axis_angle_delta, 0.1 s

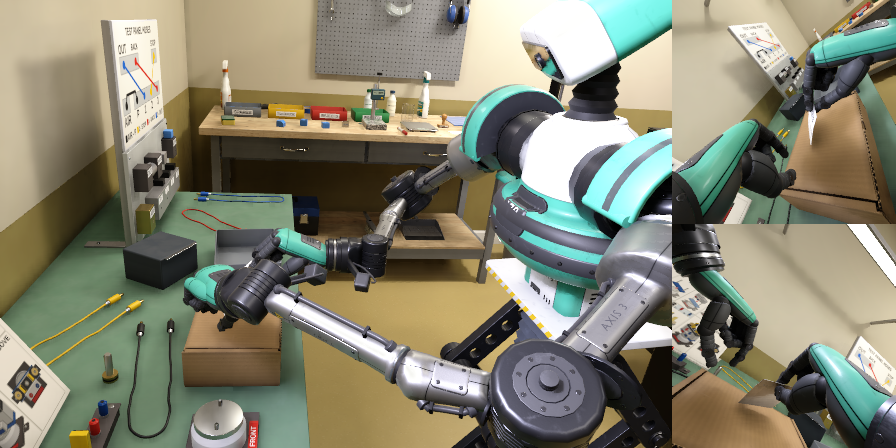R 524 -105 144, 79 -5 -61, 61 -5 79, 0, tips 16 41 123, 19 51 125, 7 45 63, -10 43 56, -22 42 51. L 576 -10 121, 18 -35 -92, -42 82 -40, 9, tips 15 -30 124, 15 -64 125, 6 -44 75, -10 -40 66, -21 -39 60. Base. Camera 512 679 570, -15 -91 -38, -99 14 6

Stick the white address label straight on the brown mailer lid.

right position: 0.3 0.0 0.0; rotation: 0.71 -0.10 -0.70 5.1; gripper: 0.0; thumb: 0.3 1.0 -0.4; index: 0.0 -1.3 -0.6; middle: 0.0 0.0 0.0; ring: 0.0 -0.1 0.0; little: 0.0 0.0 0.1
left position: 0.0 0.0 0.0; gripper: 0.9; thumb: 0.0 0.0 0.0; index: -0.1 0.0 0.0; middle: 0.0 0.0 0.0; ring: -0.1 0.0 0.0; little: 0.0 0.1 0.0
base: 0.0 0.0 0.0
